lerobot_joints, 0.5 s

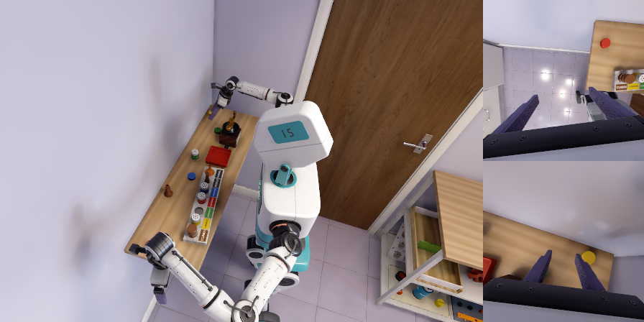R joints 74 95 -75 76 -80 66 -19, 426 -671 77, 41 -1 -91, -4 -100 -1, 59. L joints 117 62 -92 93 104 -111 33, 441 370 235, 0 0 -100, 0 -100 0, 128. Torso joints 386. Base. Camera 258 752 1335, -2 -65 -76, -99 -7 9
{"right_j1.pos": 73.9, "right_j2.pos": 95.0, "right_j3.pos": -75.3, "right_j4.pos": 75.5, "right_j5.pos": -80.2, "right_j6.pos": 66.1, "right_j7.pos": -18.7, "right_grip.pos": 46, "left_j1.pos": 116.8, "left_j2.pos": 62.0, "left_j3.pos": -92.2, "left_j4.pos": 92.6, "left_j5.pos": 104.2, "left_j6.pos": -110.6, "left_j7.pos": 33.1, "left_grip.pos": 100, "t1.pos": 385.9, "forward.pos": 0.0, "left.pos": 0.0, "turn_left.pos": 0.0}

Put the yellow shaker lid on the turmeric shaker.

{"right_j1.pos": 71.4, "right_j2.pos": 88.0, "right_j3.pos": -74.8, "right_j4.pos": 56.2, "right_j5.pos": -79.5, "right_j6.pos": 61.8, "right_j7.pos": -20.3, "right_grip.pos": 46, "left_j1.pos": 116.8, "left_j2.pos": 62.0, "left_j3.pos": -92.2, "left_j4.pos": 92.6, "left_j5.pos": 104.2, "left_j6.pos": -110.6, "left_j7.pos": 33.1, "left_grip.pos": 100, "t1.pos": 385.9, "forward.pos": 0.0, "left.pos": 0.0, "turn_left.pos": 0.0}
